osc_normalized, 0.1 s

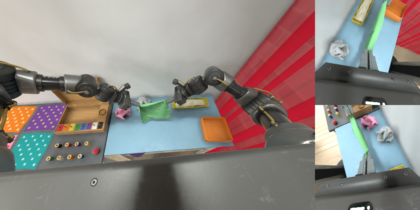R 495 -107 293, 12 63 -77, 98 -18 0, 2. L 496 89 282, 11 -65 -75, -99 -17 1, 2. Base. Head -5 57. Camera 120 -6 839, 54 -5 -84, -9 -100 0

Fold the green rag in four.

[-0.002, 0.000, -0.001, 0.000, 0.000, 0.000, 1.00, -0.002, 0.000, 0.003, 0.000, 0.000, 0.000, 0.99, 0.000, 0.000, 0.000, 0.000, 0.000]
